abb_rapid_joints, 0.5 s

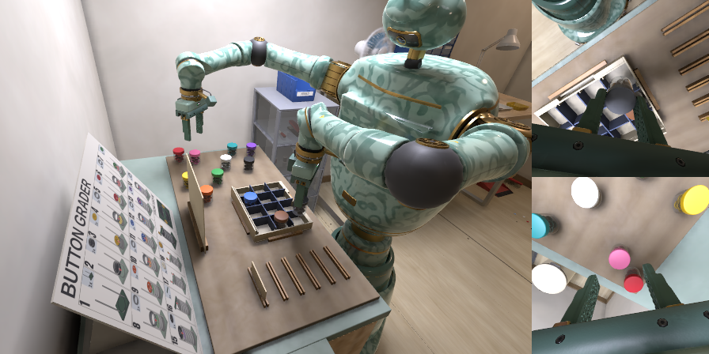R joints 113 61 -109 89 -114 101 -136, 515 -401 131, 0 0 -100, 76 65 0, 58. L joints 106 14 -99 118 122 -97 83, 345 8 109, 0 1 -100, 76 65 0, 37. Torso joints 303. Base. Camera 729 470 552, -42 -72 -55, -89 45 9
T_ROB_R: MoveAbsJ [113.4,61.3,-109.3,89.3,-114.0,100.8,-135.6], vmax, fine, tool0;
T_ROB_R: g_MoveTo 58.0;
T_ROB_L: MoveAbsJ [105.6,14.1,-99.2,118.2,122.0,-96.5,83.4], vmax, fine, tool0;
T_ROB_L: g_MoveTo 36.6;
Set_torso [302.7];
Set_base [0.0,0.0,0.0];

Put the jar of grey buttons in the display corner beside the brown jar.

T_ROB_R: MoveAbsJ [113.3,61.3,-109.3,89.2,-114.0,100.8,-135.7], vmax, fine, tool0;
T_ROB_L: MoveAbsJ [103.0,14.0,-100.7,117.9,118.2,-95.4,83.1], vmax, fine, tool0;
T_ROB_L: g_MoveTo 33.8;
